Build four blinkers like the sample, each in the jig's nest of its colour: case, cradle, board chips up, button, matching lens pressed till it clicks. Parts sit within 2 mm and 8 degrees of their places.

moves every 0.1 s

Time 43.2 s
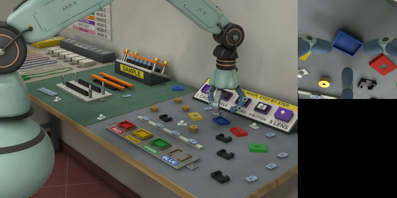C521 R559619539500600500551500414047t500469633i527516632m473516633e488511518

R498515502500503500500
R499517502
R500514501
R500509500
R500505499t500505500i495497500m505497500
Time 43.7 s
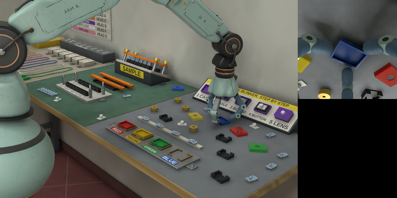C521 R559626540500600500548500412047t500469633i527516632m473516633e489515519

Rt500500501i499499500m501499500
R500500500t500502499i497498499m504498499
Rt500506499i496498500m504498500
hold
Rt500505500i496498500m504498500
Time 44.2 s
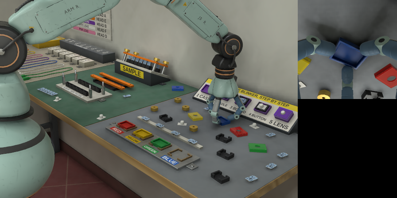C521 R559627540500600500548500412037t500475632i523514633m477513633e489515519

Rt500499500i498499499m502499499
R500500500t500500499i496498497m505497497
R500494500
R499485499m504498498
R494476492500499500500i496499498
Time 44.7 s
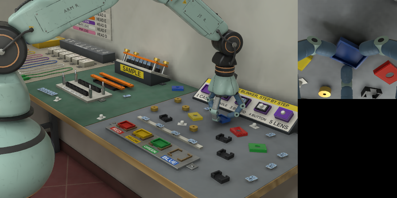C521 R559624539500600500548500412036t500474632i523513632m477512633e489513519

R488473482
R481481471500498500500
R476490462500496500500
R472496456500495501500
R469498453500496501500
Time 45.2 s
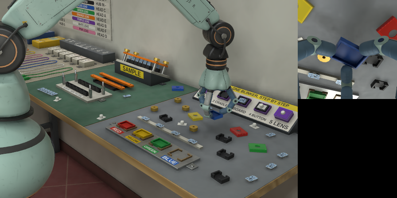C521 R548615523500600501553500415036t500474632i523513632m477512633e481498511

R468499452499496500500
R468499452499496500500
R468500452500496501500
R468501452500495501500i497499499m504500498
R470503455499496501500
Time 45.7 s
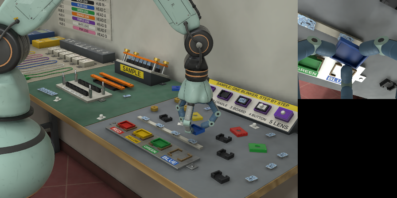C521 R530615497500600501560500420036t500474632i523513632m477512633e474486499

R473506459499496501500
R479509468499497500500
R485511477499498500500i496499498
R492507488
hold
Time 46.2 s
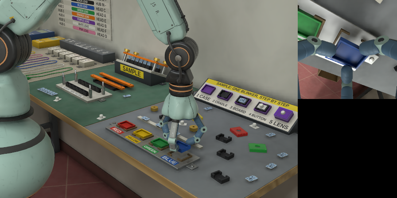C521 R520619482500600500564500423036t500475632i524513632m477512632e472485493

hold
hold
R500502500
R500504500
R501505500
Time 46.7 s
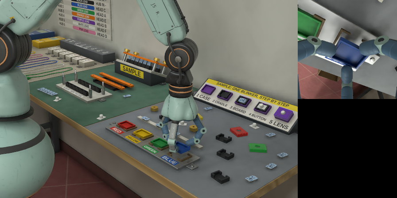C521 R520620482500600499564500423036t500475632i524513632m477512632e473485493

R501505500
R500506499
R500506499
R500505500
R500504500
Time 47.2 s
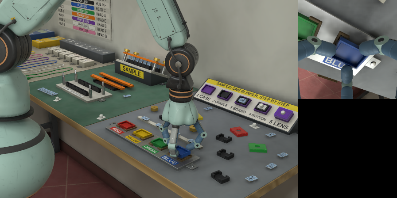C521 R521623481500600499564500423036t500475632i524513632m477512632e475487492

R500504500
R500504500
R500503500
R500502500
hold
